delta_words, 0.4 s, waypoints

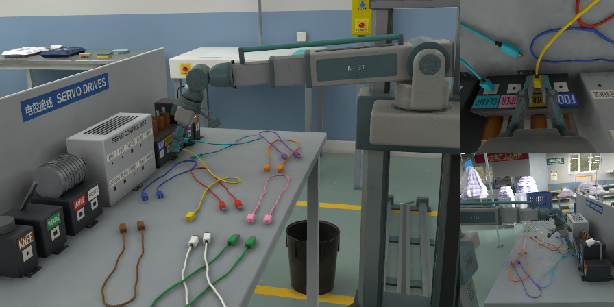R -182 485 1669, -36 93 10, -28 0 -96, 14. Base. Camera 537, -1 30 96, 100 4 0

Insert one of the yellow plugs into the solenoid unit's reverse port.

R left 12 away 3 tipleft 1 close 14
